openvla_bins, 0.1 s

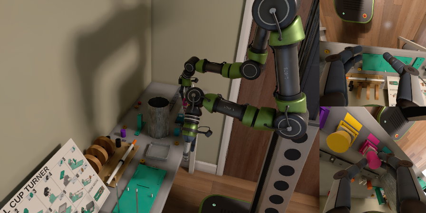R 155 -42 1674, 0 96 29, 44 26 -86, 24, tips 0 -20 146, 12 20 147, -12 21 147. L 117 191 1128, -2 85 53, -30 50 -81, 47, tips 0 33 145, 12 -31 147, -12 -31 147. Base. Camera 1751, 2 -85 -53

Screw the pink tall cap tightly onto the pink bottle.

128 128 128 128 136 134 16 128 132 126 128 127 126 128 127 127 128 128 128 128 128 128 96 128 128 128 128 128 128 128 128 128 128 128 128
